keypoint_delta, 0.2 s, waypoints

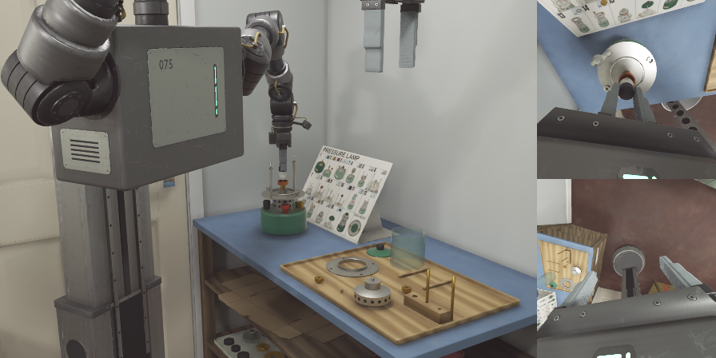R 160 32 788, 0 100 0, -53 0 -85, 110. L 41 416 1925, 0 100 1, 6 1 -100, 25. Base. Camera 639, 0 23 97, 100 2 0

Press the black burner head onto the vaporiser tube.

R498501496501499500501500500 L498487498498500526501500475 B500500500
